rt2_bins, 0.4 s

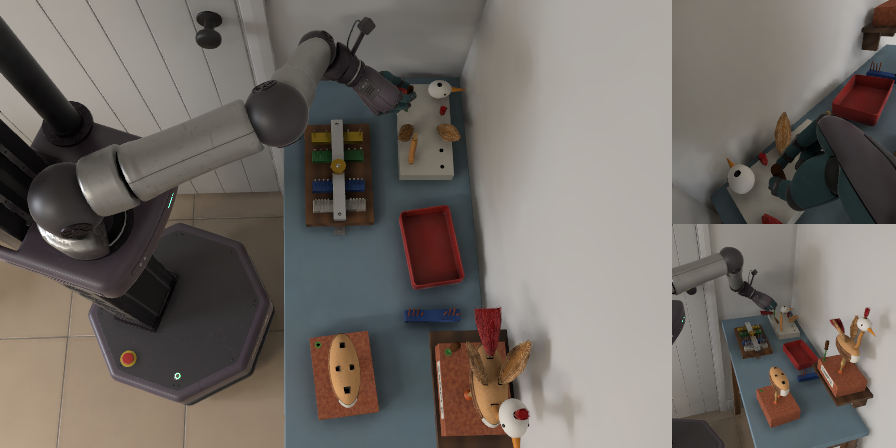R 490 530 924, 48 55 -68, 75 -66 0, 3, tips 15 33 125, 16 57 125, 6 44 73, -10 40 65, -21 39 59. Base. Camera 569 -197 2178, -10 29 -95, 95 32 0

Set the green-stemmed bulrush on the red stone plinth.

0 128 128 132 128 128 128 254 128 130 127 128 125 128 128 128 126 128 128 126 129 128 126 128 128 128
